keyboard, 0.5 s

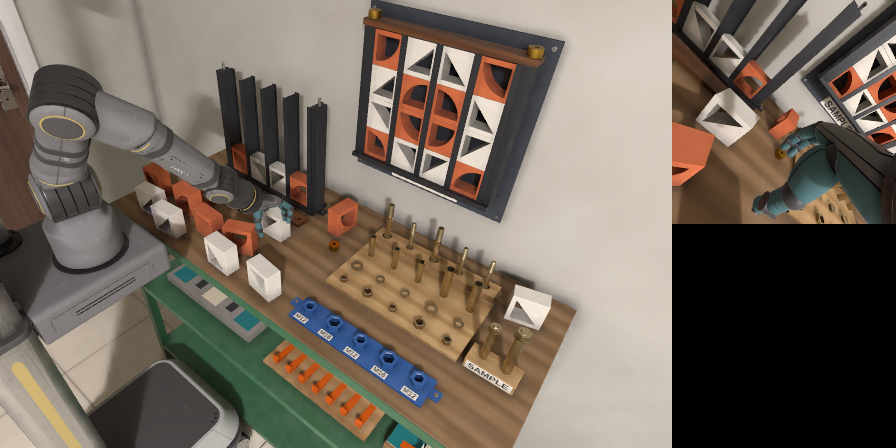R -123 685 831, 12 99 3, 72 -11 68, 63, tips 13 1 105, 18 77 105, 4 77 105. Base. Camera 1599, 3 63 78, 100 -4 0

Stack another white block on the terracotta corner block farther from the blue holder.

> a18 f7 s63 e1
